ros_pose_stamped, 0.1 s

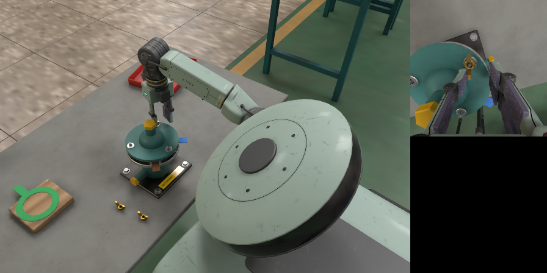R 697 -263 186, 0 0 -100, -21 -98 0, 36. Base. Camera -16 302 1004, 48 -52 -71, -74 -67 0
pose: {position: {x: 0.6972, y: -0.2632, z: 0.1863}, orientation: {x: 0.994, y: -0.105, z: 0.002, w: 0.001}}
gripper: {position: 0.0360}
base: {forward: 0.0000, left: 0.0000, turn_left: 0.000}

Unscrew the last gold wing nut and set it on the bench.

pose: {position: {x: 0.6914, y: -0.2806, z: 0.1864}, orientation: {x: 0.994, y: -0.105, z: 0.001, w: 0.001}}
base: {forward: 0.0000, left: -0.0001, turn_left: 0.000}
